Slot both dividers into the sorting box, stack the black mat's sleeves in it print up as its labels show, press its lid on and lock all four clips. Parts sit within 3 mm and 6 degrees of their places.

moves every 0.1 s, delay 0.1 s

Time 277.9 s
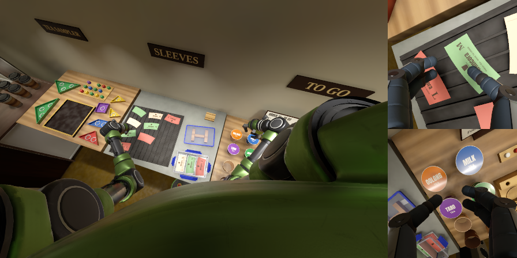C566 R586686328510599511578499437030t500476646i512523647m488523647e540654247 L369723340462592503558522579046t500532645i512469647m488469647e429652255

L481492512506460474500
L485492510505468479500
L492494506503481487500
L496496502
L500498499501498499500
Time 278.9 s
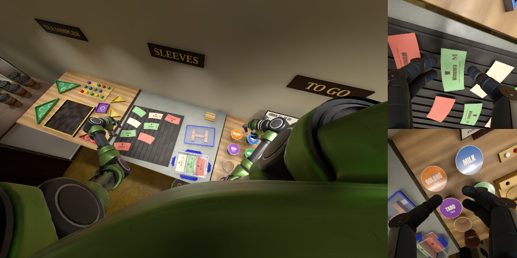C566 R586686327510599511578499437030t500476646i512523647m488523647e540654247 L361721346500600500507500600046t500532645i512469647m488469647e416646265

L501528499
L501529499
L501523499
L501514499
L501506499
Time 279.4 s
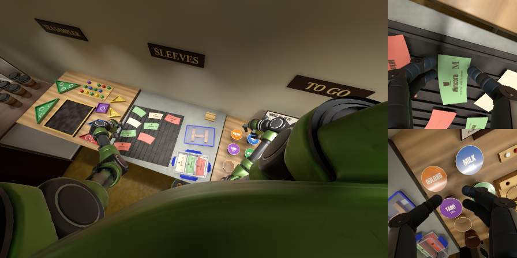C566 R586686327510599511578499437030t500476646i512523647m488523647e540654247 L361732345500600500507500600046t500532645i512469647m488469647e413644268

L501502499
hold
Lt500496500i500504500
Lt500489500i500511500
Lt500497500i500502500m500503500
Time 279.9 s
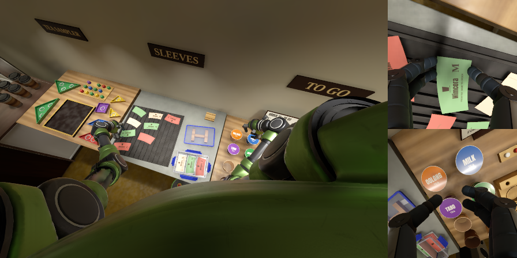C566 R586686328510599511578499437030t500476646i512523647m488523647e540654247 L361733346500600500507500600044t500531645i512471647m488468647e413643269

Lt500499499i500500499m500504499
hold
Lt500496499i500503499m500507499
hold
Lm500506500
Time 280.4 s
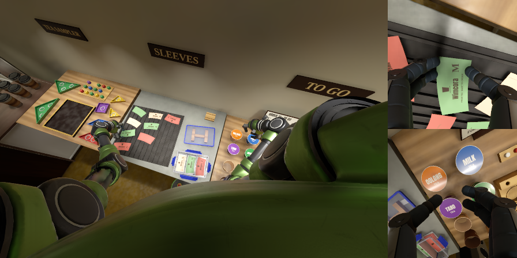C566 R586686328510599511578499437030t500476646i512523647m488523647e540654247 L361733346500600500507500600039t500528645i512474646m488470646e413643269

hold
hold
L501497499
L501494499
L500488499
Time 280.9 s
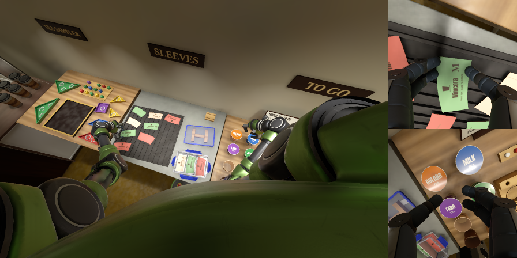C566 R586686328510599511578499437030t500476646i512523647m488523647e540654247 L361733346500600500507500600037t500528645i512473646m488473647e413643268

L503483499t500498500i500502500
L516481497501505502500m500503499
L534481494502510504500
L552483488502514505500
L563483482502516505500
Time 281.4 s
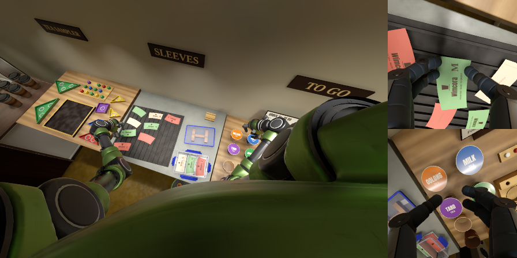C566 R586686327510599511578499437030t500476646i512523647m488523647e541654247 L369726344497600501515499599036t500527645i512476646m488473647e423649260

L568484477501518505500
L569486474500518504500
L569487474500518504500t500497499
L569488473500519503500
L569488473500520503500i500501500m500504499
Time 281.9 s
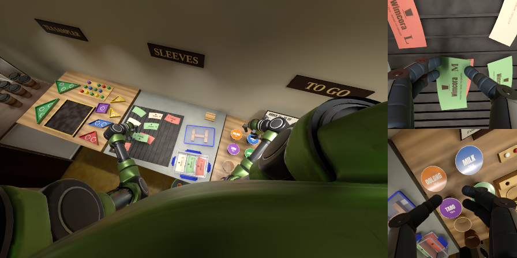C566 R586686328510599511578499437030t500476646i512523647m488523647e540654247 L395720336491599504538500593036t500527645i512476646m488473647e437655244

L569488472500520503500
L568488472500521503500
L568488472500522503500
L568488472501524503500
L568489472502526503500
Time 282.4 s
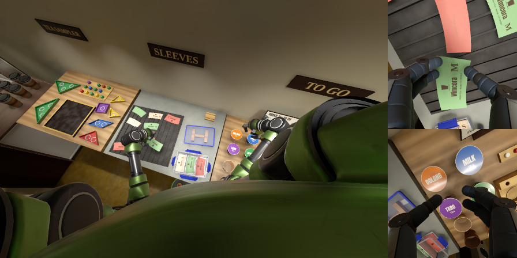C566 R586686328510599511578499437030t500476646i512523647m488523647e540654247 L425714324486599508565503576035t500527645i512477646m488472647e446655224

L568489472503528502500
L568489472504529502500
L569490472505531503500
L569491473507532503500
L569492473509533503500
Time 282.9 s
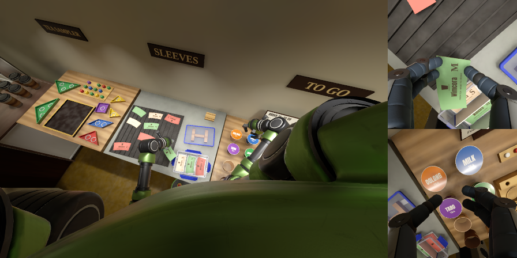C566 R586686328510599511578499437030t500476646i512523647m488523647e540654247 L456709313486597519590505543035t500527645i512477646m488472647e442652209

L568494473510534503500
L565499470510534503500
L560502470510533503500
L548505471508528502500
L536505476506522502500
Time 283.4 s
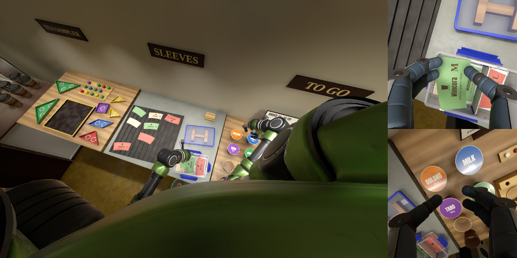C566 R586686328510599511578499437030t500476646i512523647m488523647e540654247 L485707301494592538599509494035t500527645i512477646m488472647e427650207

L521504485504513501500
L510502493i500499500m500503499
L503501498500502499500t500498500
hold
Lm500503500
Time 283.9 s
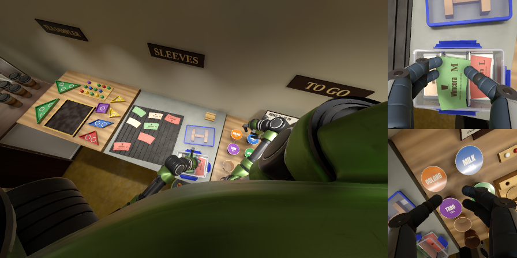C566 R586686328510599511578499437030t500476646i512523647m488523647e540654247 L495708295500590544596512475035t500527645i512476646m488472646e422650209

hold
L500501499501500500500
L500506498503500499500
L500513497506500499500
L499521497506500499500
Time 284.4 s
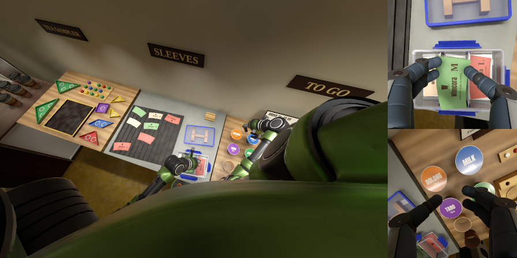C566 R586686328510599511578499437030t500476646i512523647m488523647e540654247 L495709295501589545596512475035t500527645i512476646m488472647e422649209

L499527498
L500528498
L500526499
L500520499
L500514500
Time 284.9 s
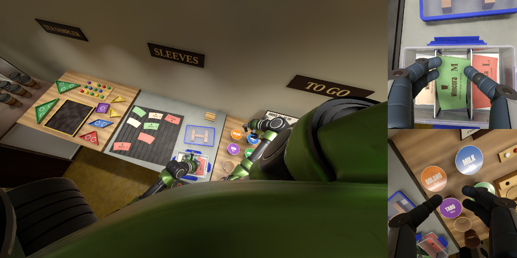C566 R586686328510599511578499437030t500476646i512523647m488523647e540654247 L495721294502587549596512475035t500527645i512476646m488472647e421649209

Lt500500499i500498500m500502499
Lt500502500i500496500m500500499
L500500499t500504501i500495501m500498500
Lt500504501
hold
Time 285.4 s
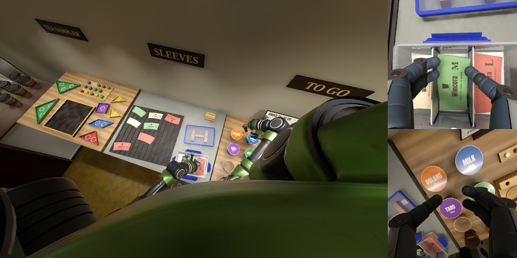C566 R586686328510599511578499437030t500476646i512523647m488523647e540654247 L495724294502587549596512475040t500529645i512472646m488472646e421650210

Lt500501500
Li500499500m500499500
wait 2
R488503501496495500500 L500494500
R474507502492490499500 L500487500
R456511503487483497500 L500478499
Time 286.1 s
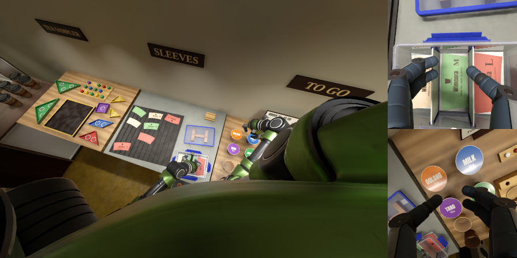C566 R585686328510599510578498438030t500476646i512523647m488523647e540654247 L495723294502587549596512475043t500531646i512470647m488470647e421649210

R443513503485477496500 L497473499499499500500
R433515500486472495500 L483475501493494502500
R428516495488469495500 L466480503486488504500
R428518485490467495500 L449482502479482506500
R431521475491466496500 L438480500476478506500
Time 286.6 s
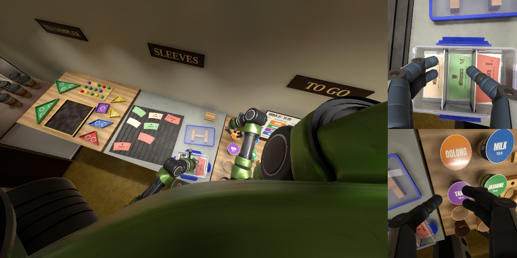C566 R560692328517598494594482471030t500476646i512523647m488523647e547654245 L490714294497590543597512480043t500531646i512470647m488470647e422649206

R436523465492464498500 L432478498476476506500
R440525459493461499500 L429477496477475505500
R442525456496457500500 L429477496480474504500
R442525455498453501500 L429476498483473504500
R440525458500448503500 L428477501487473503500
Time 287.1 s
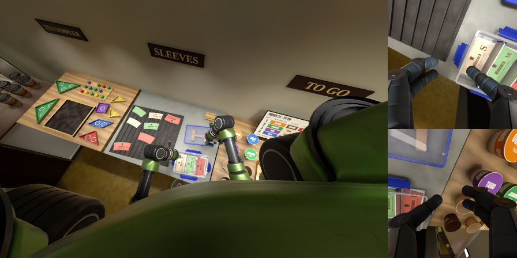C566 R532702314526596496593476529030t500476646i512523647m488523647e557653239 L460704293483598505598517511044t500531646i512470647m488470647e438650203

R439526461501445505500 L428477503490472502500
R440525464503445506500 L427478505495473501500
R443523467504448507500 L427478505499473500500
R452519472504457507500 L426480501503474500500
R463514477502467506500 L426482495505474501500
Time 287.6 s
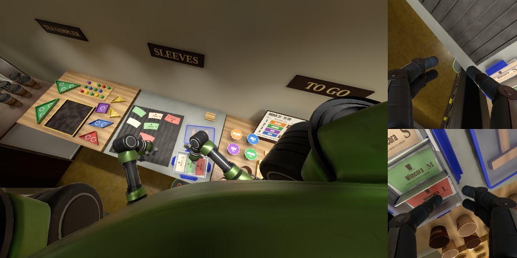C566 R505713298516597518544476587030t500476646i512523647m488523647e568653245 L429694294485598485586520547044t500531646i512470647m488470647e451653214

R478508485501481504500 L427486486508474501500
L429488478511474501500
L434490471513474502500
L439491468515475504500
L451493471513479505500
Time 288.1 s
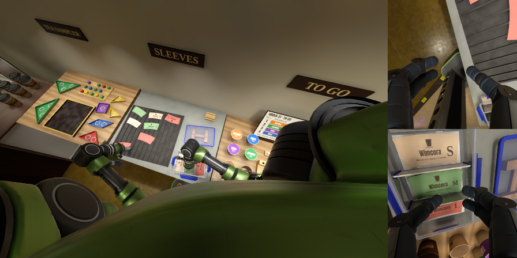C566 R495717292505597524517476595030t500476646i512523647m488523647e568653249 L397688287491599493560511579044t500531646i512470647m488470647e456654224

L463494476511484505500
L479496485506490504500
hold
hold
hold
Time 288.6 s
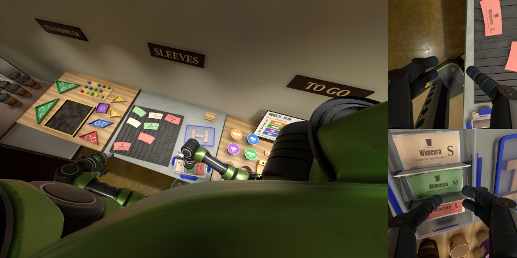C566 R495717292505597524518476595030t500476646i512523647m488523647e568653249 L382686278486599505540501592044t500531646i512470647m488470647e459654228

L500500500
R500502500
R500514500
R500527499
R500535499
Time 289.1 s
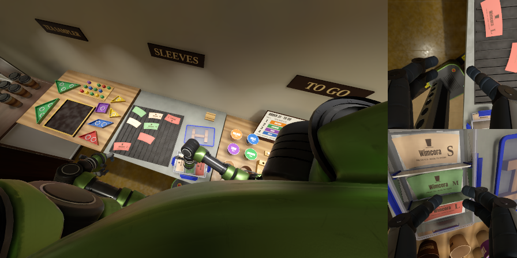C566 R495719292505597524518476595030t500476646i512523647m488523647e568653249 L382686279485599505540502592044t500531646i512470647m488470647e459654227

R500535499
R501527500
R501517499
R500507499
R499502498
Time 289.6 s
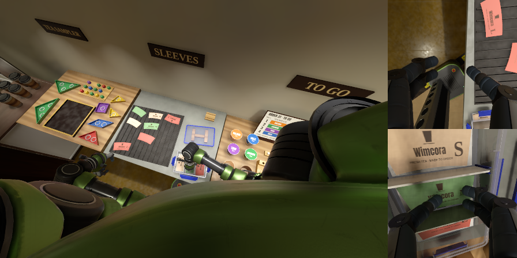C566 R495732292505597524518476595030t500476646i512523647m488523647e566654250 L382686278485599505540502592044t500531646i512470647m488470647e459654227

R499501497
R499501497
hold
R500500499
R500496499t500497500
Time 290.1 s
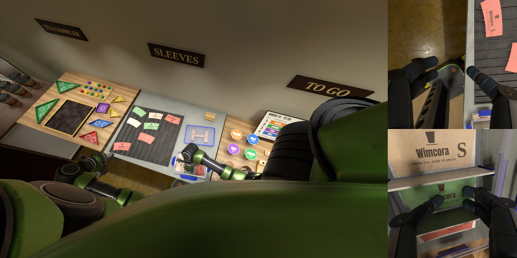C566 R495732291505597524518476595028t500478645i512523647m488523647e566654250 L382686279485599505540502592044t500531646i512470647m488470647e459654227

R500491499
R501482499t500499500
R501475499
R501467500
R500464500
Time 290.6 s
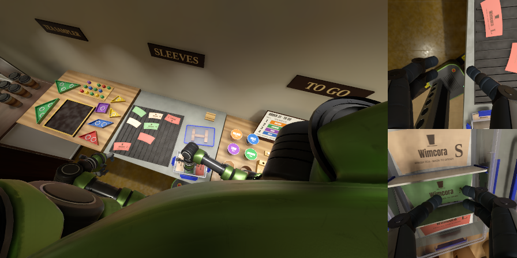C566 R495727291505597524518476595031t500475645i512523647m488523647e567654250 L382686279485599505540502592044t500531646i512470647m488470647e459654227

R501473500
hold
R501497499
hold
R500500499
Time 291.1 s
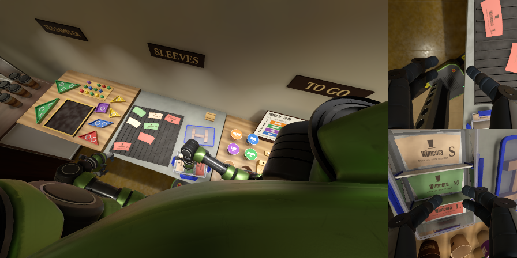C566 R495718291505597524518476595030t500475645i512523647m488523647e568653249 L382686279485599505540502592044t500531646i512470647m488470647e459654227

R499499500501498500500t500496500i500504500m500505500 L499499498501499500500
R493497503503491502500t500490500i500511500m500511500 L493496493502495499500
R484494506505481505500i500510500 L484492485503490498500
R473490509509468508500m500506500 L474485475504483497500
R464486510511458509500 L467481466505478497500
R458485507513450509500 L464481460502479501500
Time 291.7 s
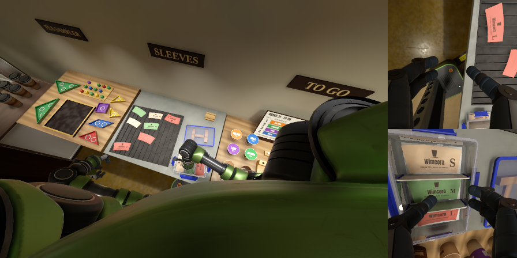C566 R490716293495596529499471596049t500466645i512533647m488533647e567654251 L377683274487599507530498595044t500531646i512470647m488470647e458654230

R455486504512446509500 L465487458497482505500
R453488500512443508500 L471496463492488507500
R451489499513442507500 L479503471491492506500
R447489499514442505500 L489504483493496504500
R443488499514443504500
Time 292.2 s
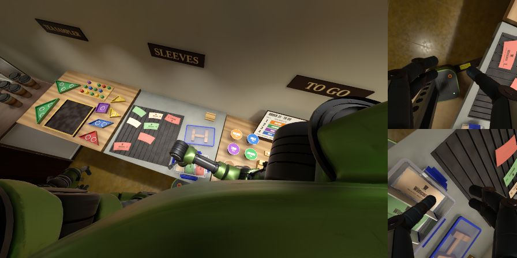C566 R469710295457587526437451560051t500466645i512534647m488533647e560655256 L363679258481598499505502600044t500531646i512470647m488470647e453655233

R441488499514443503500
R439488500515443502500
R439488501516443501500
R439488502517444499500
R441489502518444497500
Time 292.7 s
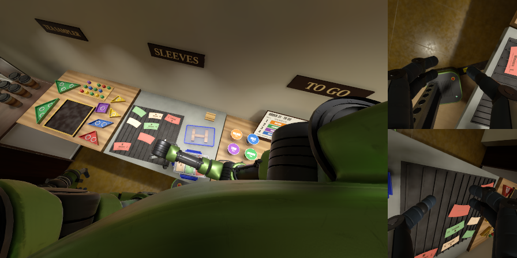C566 R441705295442581498421443479051t500466645i512534647m488533647e541655263 L362680256479598496504505600044t500531646i512470647m488470647e453655233

R444490501519444495500
R448492501520445492500
R451493501521446491500
R456494501521446489500
R460494500522447487500
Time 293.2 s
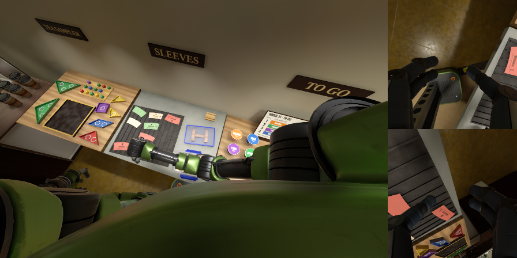C566 R416701295461590479467465412051t500466645i512534647m488533647e516648269 L362680256479598495504505600044t500531646i512470647m488470647e453655233

R464494500522449486500
R468494501521453486500
R475494501518461488500
R482494501515470490500
R491495500509482494500
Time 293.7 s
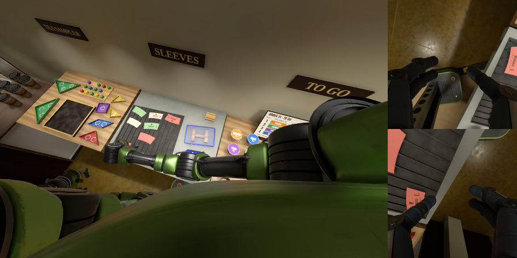C566 R401699296494600492535495407051t500466645i512534647m488533647e496636269 L362680256479598496504505600044t500531646i512470647m488470647e454655233

R497497500
hold
hold
hold
hold
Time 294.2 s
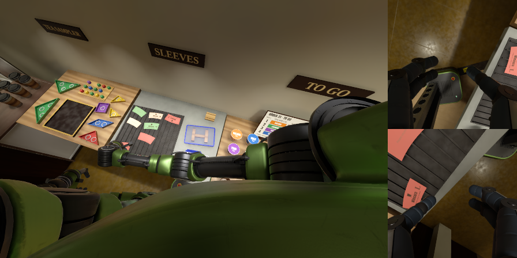C566 R398698296500600500550500413051t500466645i512534647m488533647e492634269 L362680256479598496504505600044t500531646i512470647m488470647e453655233

hold
R502499499
L501499499
hold
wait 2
B498505495
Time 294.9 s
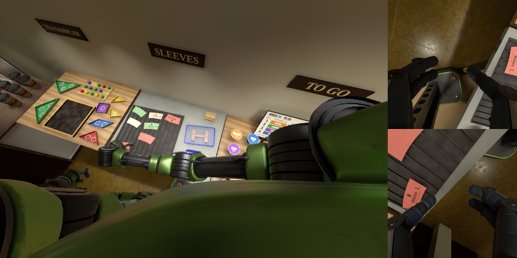C566 R398698296500600500549500413051t500466645i512534647m488533647e493634269 L362680256479598496504505600044t500531646i512470647m488470647e453655233

B496512487
B492520478
B489528470
B487536461
B485543454
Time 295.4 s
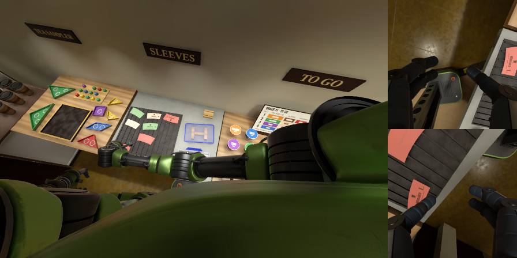C566 R398698296499600500549500413051t500466645i512534647m488533647e491634268 L361679255479598495504505600044t500531646i512470647m488470647e452655233

B483548448
B482552443
B481555439
B480558437
B480559435
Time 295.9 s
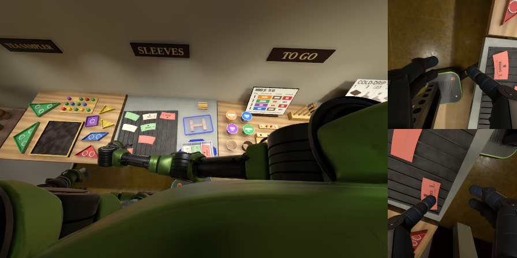C566 R398698296500600500549500413051t500466645i512534647m488533647e494634271 L361680256479598496504505600044t500531646i512470647m488470647e455655234

B480559436
B481557438
B482554441
B483550445
B484545450
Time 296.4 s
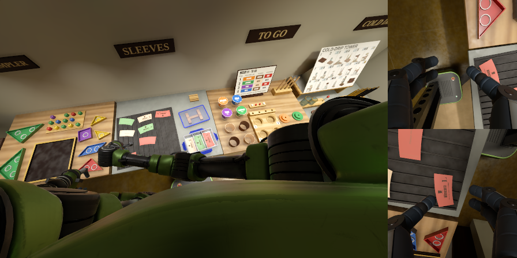C566 R399698297500600500549500413051t500466645i512534647m488533647e495634271 L362680256479598496504505600044t500531646i512470647m488470647e456655235

B486539457
B488532465
B491524474
B494516482
B497508491
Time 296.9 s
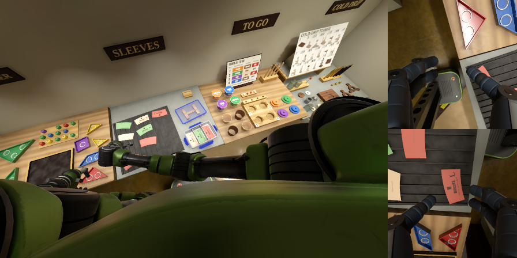C566 R399698297500600500549500413051t500466645i512534647m488533647e495634270 L363680256479598496504505600044t500531646i512470647m488470647e456655234

hold
hold
hold
hold
hold
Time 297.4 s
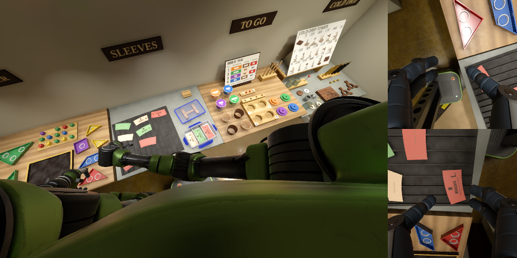C566 R398698296500600499549500413051t500466645i512534647m488533647e492634268 L362679256479598495504506600044t500531646i512470647m488470647e453655233

hold
hold
hold
hold
hold
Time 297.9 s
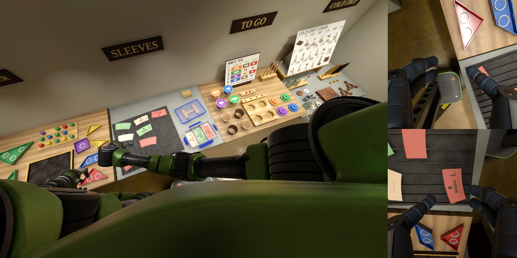C566 R398698296500600500549500413051t500466645i512534647m488533647e493634269 L362680256479598496504505600044t500531646i512470647m488470647e454655233

R501499499
hold
hold
hold
L501500499
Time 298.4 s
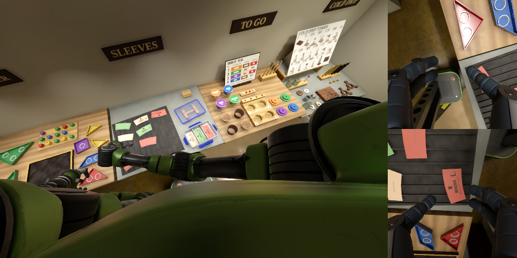C566 R398698296500600500549500413051t500466645i512534647m488533647e493634269 L362680256479598496504505600044t500531646i512470647m488470647e453655233

R502504499e499505500 L502504499e499505500
R502512499e499512500 L502512499e499513500
R502522499e499520500 L501521499e499521500
R501528500e498523500 L501528499e500524500
R500529500e498524500 L501529499e500525500
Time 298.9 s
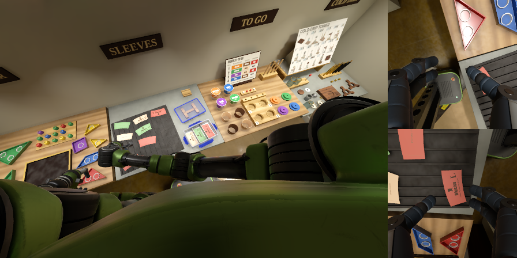C566 R398699296500600500549500413051t500466645i512534647m488533647e492633269 L362680256479598496504505600044t500531646i512470647m488470647e453654233

R500527500e499524500 L501527499e500525500
R501524499e499525500 L501524500e499525500
R502524499e500525500 L502524500e499525500
R502524499e500525500 L502524499e499525500
R502520499e500525500 L502520499e497525500
